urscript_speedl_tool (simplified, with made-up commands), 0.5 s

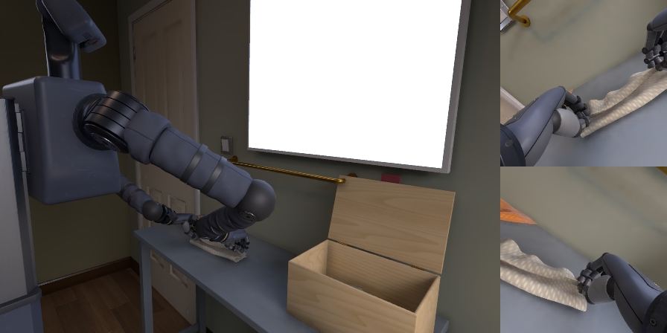R -49 468 1003, 14 92 36, 63 -36 69, 0, tips 15 45 122, 21 59 126, 4 57 124, -13 53 122, -27 54 109. L -213 470 1114, 35 92 17, -63 36 -69, 0, tips 17 -44 122, 22 -58 125, 4 -58 125, -13 -53 121, -27 -55 109. Camera 506, 0 15 99, 100 -1 0

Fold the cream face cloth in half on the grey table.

right: speedl(in_tool([0.009, 0.008, -0.065, 0.07, 0.00, 0.01]), a=5)
right: rq_move(255)
right: set_thumb([0.000, 0.000, 0.000])
right: set_index([0.000, 0.000, 0.000])
right: set_middle([0.000, 0.000, 0.000])
right: set_ring([0.000, 0.000, 0.000])
right: set_little([0.000, 0.000, 0.000])
left: speedl(in_tool([0.006, -0.008, -0.051, -0.08, 0.00, -0.01]), a=5)
left: rq_move(255)
left: set_thumb([0.000, 0.000, 0.000])
left: set_index([0.000, 0.000, 0.000])
left: set_middle([0.000, 0.000, 0.000])
left: set_ring([0.000, 0.000, 0.000])
left: set_little([0.000, 0.000, 0.000])
